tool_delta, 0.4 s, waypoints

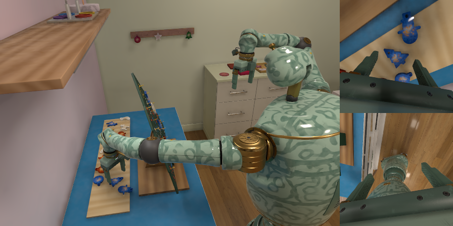R 334 462 1085, -2 100 -1, 80 2 59, 110. L -287 799 842, 1 100 0, -57 0 -82, 81. Base. Camera 862, -2 49 87, 100 4 0

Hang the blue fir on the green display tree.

R500500500 L500501541499499500500 B500500500
